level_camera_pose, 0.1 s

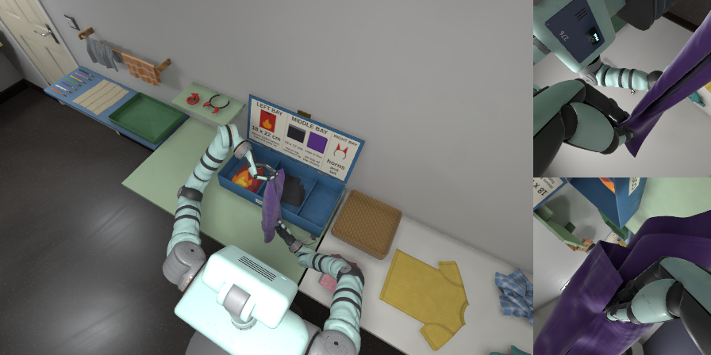R 57 1149 543, -40 -80 45, -64 60 48, 0, tips 13 35 106, 18 39 105, 5 41 106. L 33 809 561, 97 25 -4, 9 -21 97, 0, tips 11 -39 102, 18 -44 105, 2 -43 104. Base. Camera 1385, 0 83 56, 100 -1 0
R514787386460420545436560548000t500500500i500500500m500500500 L508702390597525496509479597000t500500500i500500500m500500500 B500500500

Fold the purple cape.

Rt505536480i496479488m499486492 Lt506476486i498519490m502507496
